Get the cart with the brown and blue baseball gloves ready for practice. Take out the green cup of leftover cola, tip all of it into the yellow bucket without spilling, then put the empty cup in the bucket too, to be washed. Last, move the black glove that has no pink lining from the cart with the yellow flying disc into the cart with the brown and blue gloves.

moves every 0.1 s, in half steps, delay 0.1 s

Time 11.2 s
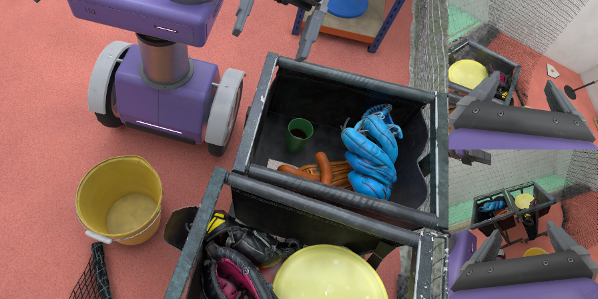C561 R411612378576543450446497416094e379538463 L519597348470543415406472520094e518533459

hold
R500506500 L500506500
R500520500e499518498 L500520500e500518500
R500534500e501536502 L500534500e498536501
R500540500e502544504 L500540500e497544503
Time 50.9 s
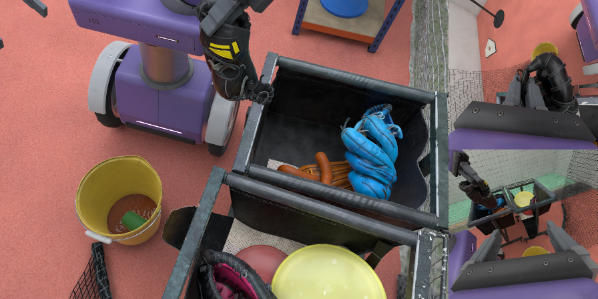C561 R411621378576543450446497416094e379546462 L499619378437573473549564560016e508539454

L621550528505490496500
L614564529505490498500
L606576526505490498500
L598584526505492498500
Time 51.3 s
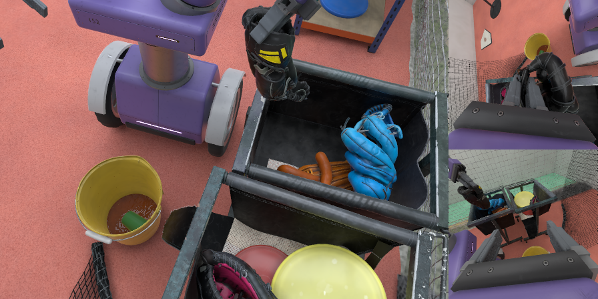C561 R411621378576543450446497416094e379546462 L525632385441575470545561565016e519542445

L580584521506496495500
L564578515
L544560511504500494500
L528540509
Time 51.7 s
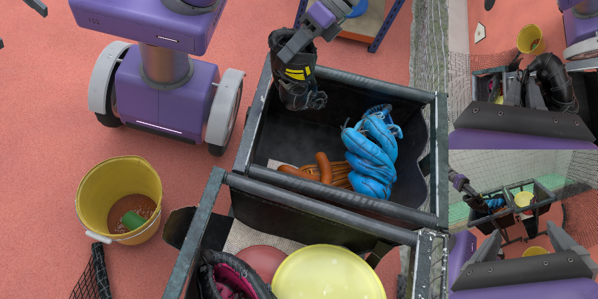C561 R411621378576543450446497416094e379546462 L538647388442576471545559567016e530547437

L514520507
hold
hold
L500496500501500497500
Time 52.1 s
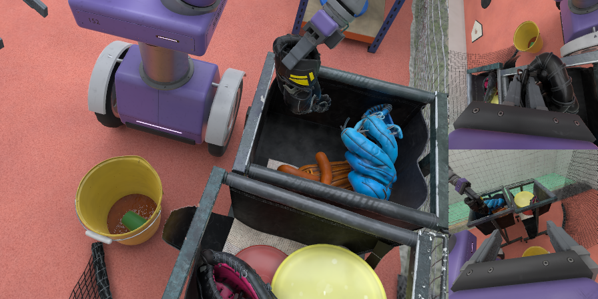C561 R411621378576543450446497416094e379546462 L540651389443577472546558567016e534549435

hold
hold
hold
hold
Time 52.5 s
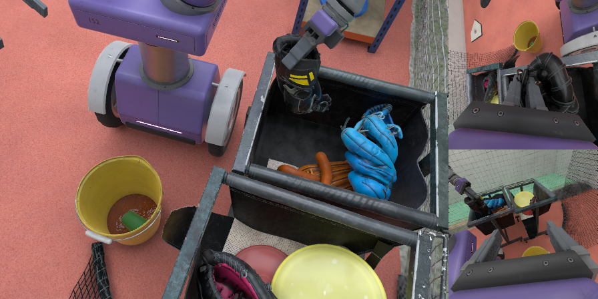C561 R411621378576543450446497416094e379546462 L540651389444578472546558567016e534549435

hold
hold
hold
hold
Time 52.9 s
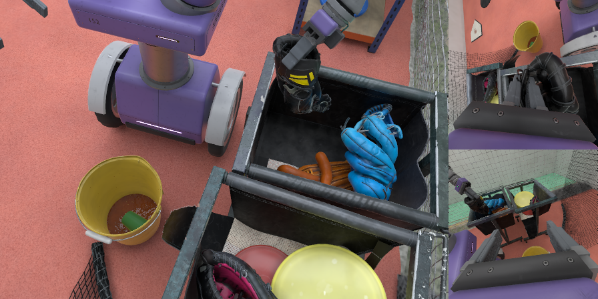C561 R411621378576543450446497416094e379546462 L540651389444578472546558567016e534549435

hold
hold
hold
hold
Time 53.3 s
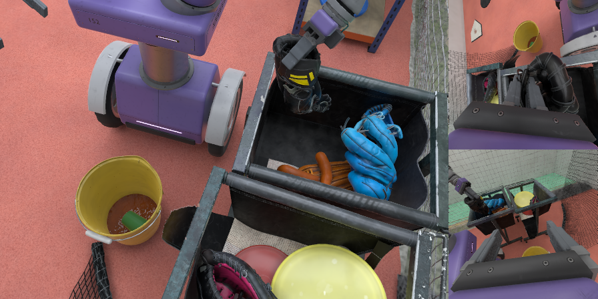C561 R411621378576543450446497416094e379546462 L540651389444578472546558567016e534549435

hold
hold
hold
hold
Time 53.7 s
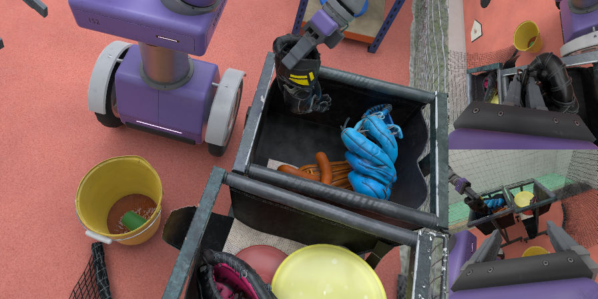C561 R411621378576543450446497416094e379546462 L540651389444578472546558567016e534549435

hold
hold
hold
hold
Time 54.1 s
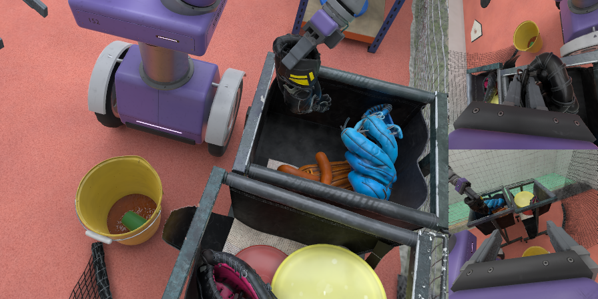C561 R411621378576543450446497416094e379546462 L540651389444578472546558567016e534549435

hold
hold
hold
hold
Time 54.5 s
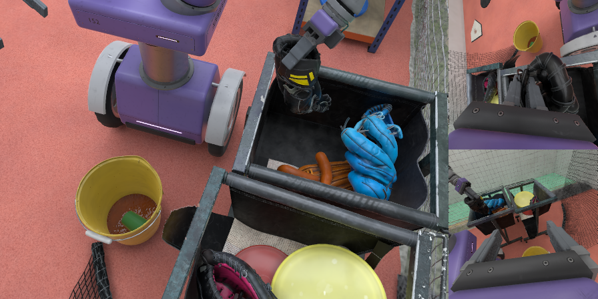C561 R411621378576543450446497416094e379546462 L540651389444578472546558567016e534549435

hold
hold
hold
hold
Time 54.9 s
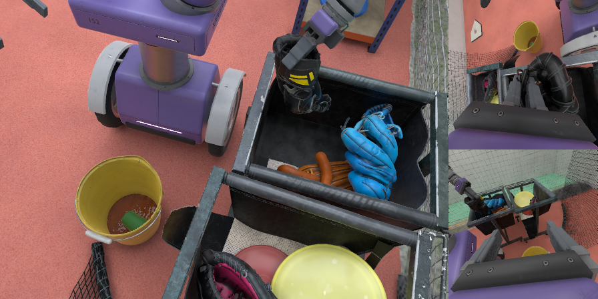C561 R411621378576543450446497416094e379546462 L540651389444578472546558567016e534549435

hold
hold
hold
hold
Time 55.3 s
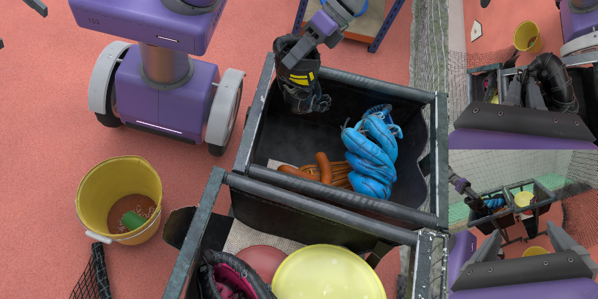C561 R411621378576543450446497416094e379546462 L540651389444578472546558567016e534549435

hold
L507514501503502497500
L514532502504504494500
L523554503506508493500
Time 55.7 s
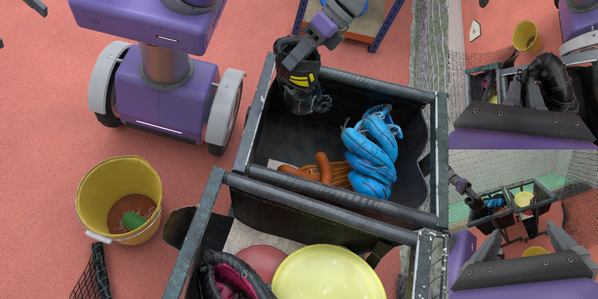C561 R410621378576543450446497416094e379546462 L541654389444579473548557567016e535550434

L528568505508510490500
L531584506510510489500
L529592506509510485500
L523594507507510481500
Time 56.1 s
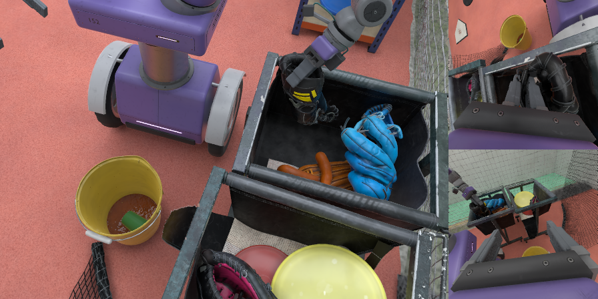C561 R411621378576543450446497416094e379546462 L547670390448583482556550566016e543557427

L515592504508506479500
L508584499506502475500
L502576495503498472500
L498564490500496471500
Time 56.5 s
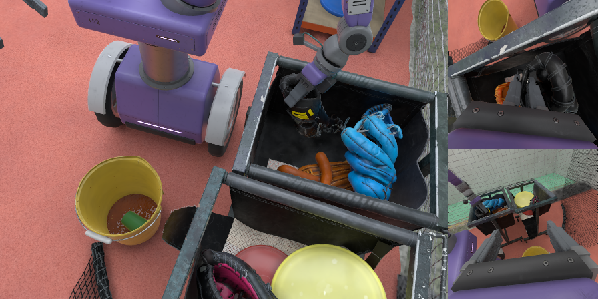C561 R411621378576543450446497416094e379546462 L550692390463592487566536566016e551569418

L494552487499494474500
L493542485499494478500
L492538486498494481500
L495534489498496486500
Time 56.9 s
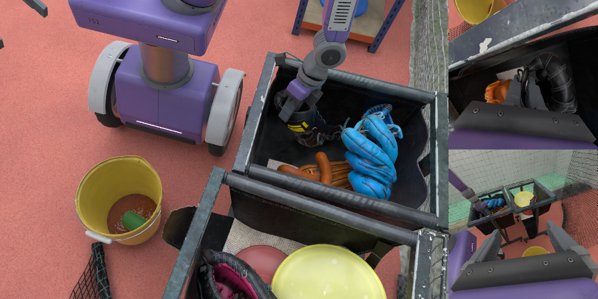C561 R411621378576543450446497416094e379546462 L548703387478596484568526568016e553574414

L498530495500498491500
L501526497
L500524500
L501514502
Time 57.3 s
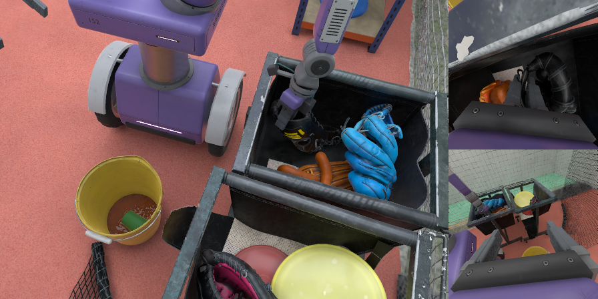C561 R411621378576543450446497416094e379546462 L547709386482597484568524569016e556580413

hold
hold
hold
hold
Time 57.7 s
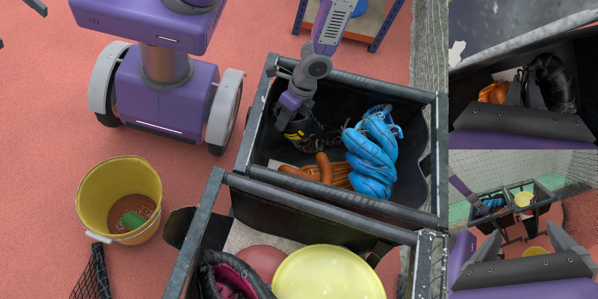C561 R410621378576543450446497416094e379546462 L547710386483597484569524569016e556580413

L500498500502500499500
hold
hold
L501498502499500498500
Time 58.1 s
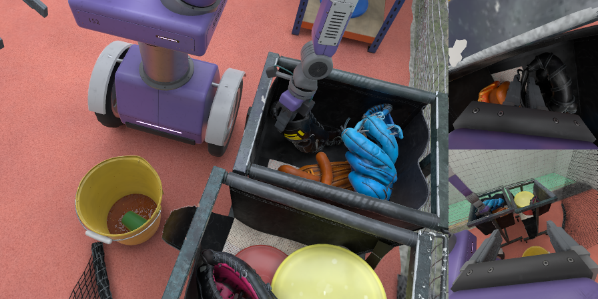C561 R411621378576543450446497416094e379546462 L547710386483597484569524569016e556580413

L500500500500500500524
L500500500500500500500
R500500500
hold
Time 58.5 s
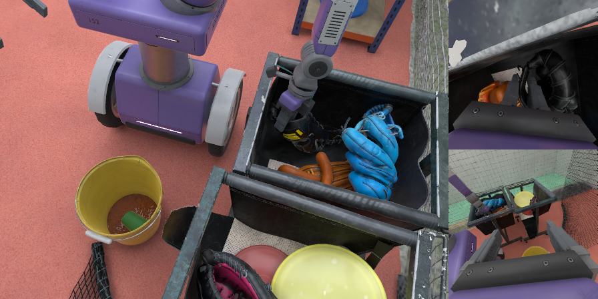C561 R410621378576543450446497416094e379546462 L547710386483597484568524569036e556580413

hold
hold
hold
L505490502499500503500
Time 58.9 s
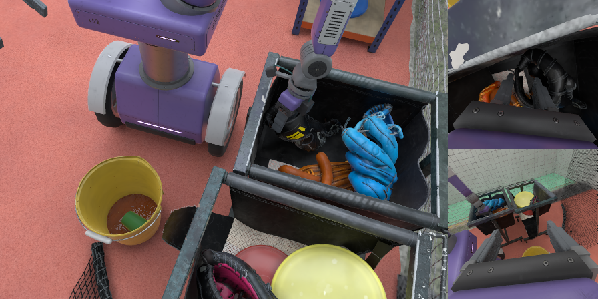C561 R410621378576543450446497416094e379546462 L547710386482597484568524569041e556580413

L509476505
L513456509499498503500
L515440513
L525430521500500500500
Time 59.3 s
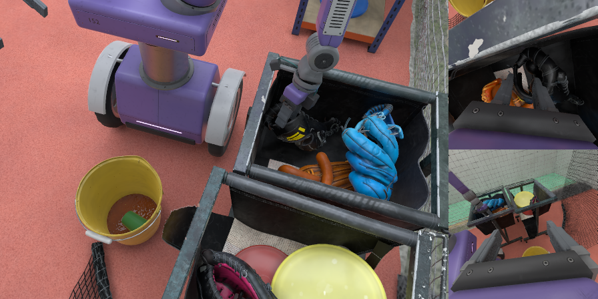C561 R411621378576543450446497416094e379546462 L550701388481597483567526569040e553572417

L534424531
L547420540
L556420545
L556424547
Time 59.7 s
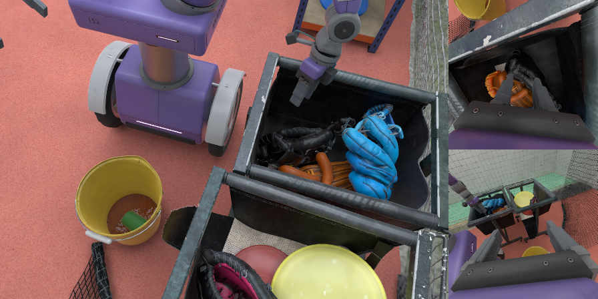C561 R411621378576543450446497416094e379546462 L558686394481597483568526569040e547562423

L553430544
L543444536
L530462523
L517480514
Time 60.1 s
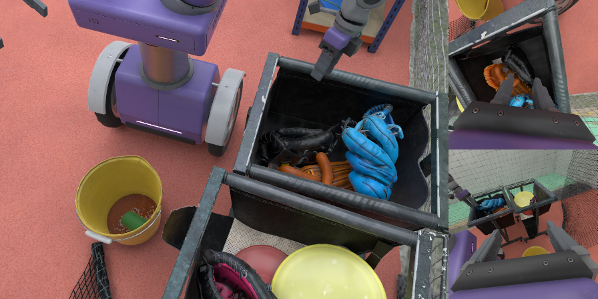C561 R411621378576543450446497416094e379546462 L568672403481597483568526569040e541554431

L507492506
hold
hold
hold
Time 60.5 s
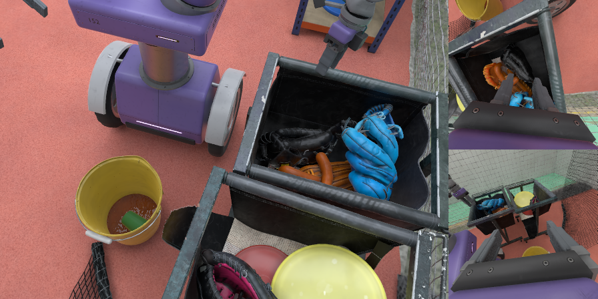C561 R411621378576543450446497416094e379546462 L569671404481597483568526569040e540553432

hold
hold
hold
hold
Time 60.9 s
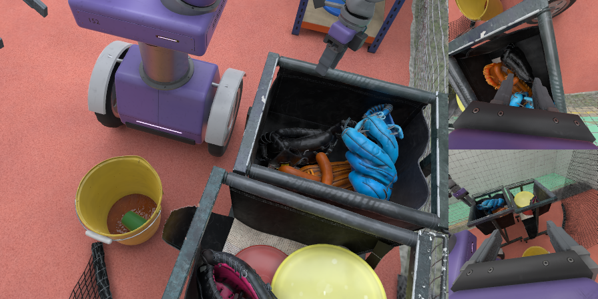C561 R411621378576543450446497416094e379546462 L569671404481597483568526569040e540553432

hold
hold
hold
hold
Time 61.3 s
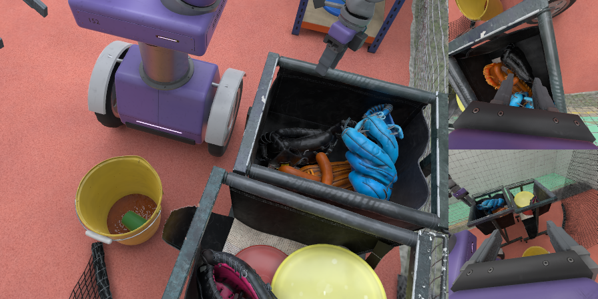C561 R411621378576543450446497416094e379546462 L569671404481597483568526569040e540553432

hold
hold
hold
hold
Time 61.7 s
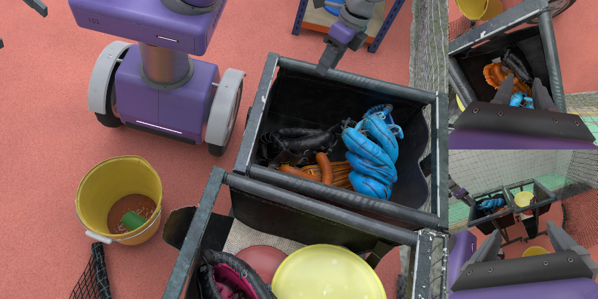C561 R411621378576543450446497416094e379546462 L569671404481597483568526569040e540553432

hold
hold
hold
hold
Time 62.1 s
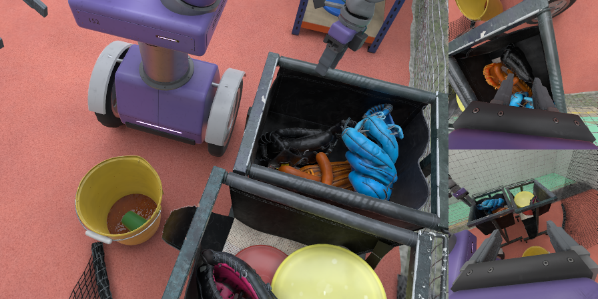C561 R411621378576543450446497416094e379546462 L569671404481597483568526569040e540553432

done
